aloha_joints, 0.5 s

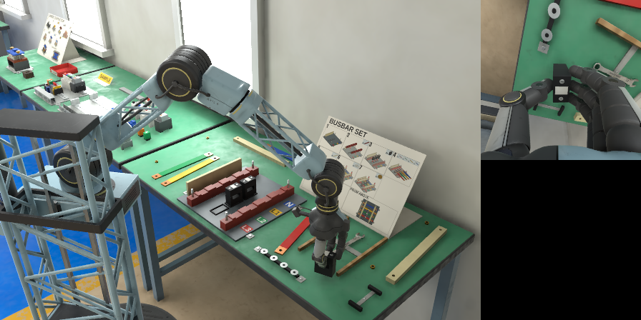R joints 98 45 7 87 -2 47 -76, 32 -759 88, 6 -2 -100, 96 -27 7, 24, tips 0 -25 175, 30 22 178, 0 23 178, -30 23 178. Torso joints 479. Base. Camera -1123 -823 1066, 84 23 -49, 24 -97 -4
[1.714, 0.790, 0.125, 1.517, -0.032, 0.825, -1.326, 0.16, 0.000, -0.025, 0.175, 0.030, 0.022, 0.178, 0.000, 0.023, 0.178, -0.030, 0.023, 0.178, 0.479, 0.000, 0.000, 0.000]

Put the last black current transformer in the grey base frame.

[1.666, 0.630, 0.161, 1.794, -0.046, 0.718, -1.349, 0.06, 0.000, -0.006, 0.169, 0.030, 0.011, 0.175, 0.000, 0.012, 0.175, -0.030, 0.011, 0.175, 0.480, 0.000, 0.000, 0.000]
